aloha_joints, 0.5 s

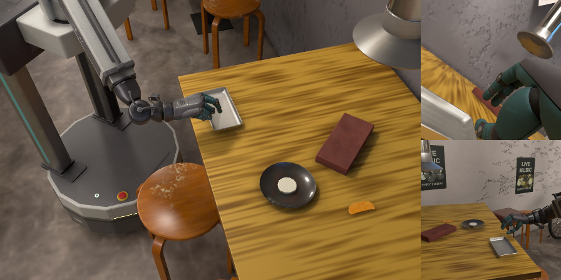R joints 24 55 5 -82 65 55, 568 -9 73, 54 46 -70, 53 46 71, 28, tips 15 27 122, 23 69 122, 6 69 123, -9 31 79, -18 32 70. Torso joints 644. Camera 1067 -777 1013, -36 54 -76, 86 52 -4
[0.426, 0.957, 0.005, -1.426, 1.138, 0.958, 0.30, 0.015, 0.027, 0.122, 0.023, 0.069, 0.122, 0.006, 0.069, 0.123, -0.009, 0.031, 0.079, -0.018, 0.032, 0.070, 0.644]

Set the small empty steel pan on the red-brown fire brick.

[0.417, 0.963, 0.009, -1.615, 1.319, 0.992, 0.29, 0.015, 0.026, 0.122, 0.023, 0.069, 0.122, 0.006, 0.069, 0.123, -0.009, 0.031, 0.078, -0.017, 0.032, 0.071, 0.644]
